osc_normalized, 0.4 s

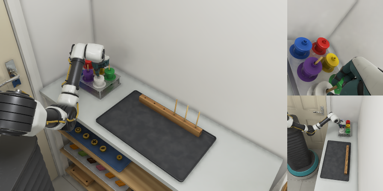R 626 -222 988, 4 2 -100, 99 11 5, 8, tips 15 31 124, 16 63 126, 6 45 69, -10 41 63, -21 41 56. Base. Camera -409 -551 1815, 74 6 -67, 13 -99 5

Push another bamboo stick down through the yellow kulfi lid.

[-0.052, -0.157, 0.264, -0.026, 0.061, -0.084, 0.82, 0.000, 0.000, 0.000, 0.000, 0.000, 0.000, 0.000, -0.002, 0.008, 0.001, -0.006, 0.009, -0.002, -0.001, 0.019, 0.000, 0.000, 0.000]
